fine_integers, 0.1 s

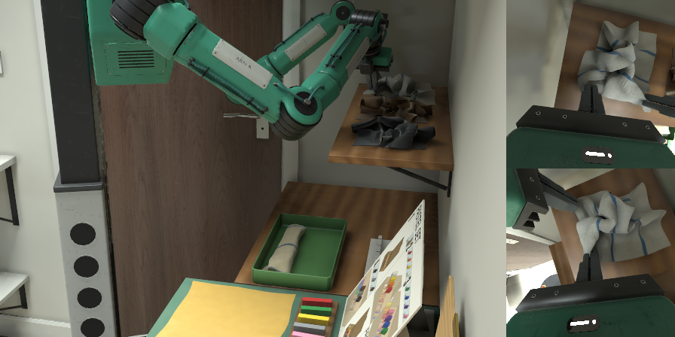R 681 26 1182, 27 43 -86, 84 -54 0, 2. L 725 136 1180, 45 -18 -87, -36 -93 0, 2. Base. Camera 113 -1744 1629, 12 93 -35, 99 -13 -1
68103,2594,118215,-24607,-13508,-6664,207,72458,13636,118039,29041,-5425,7557,175,0,0,0

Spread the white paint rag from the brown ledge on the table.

68109,2591,118196,-24610,-13506,-6668,0,72363,13677,118034,29042,-5426,7550,0,0,12,3
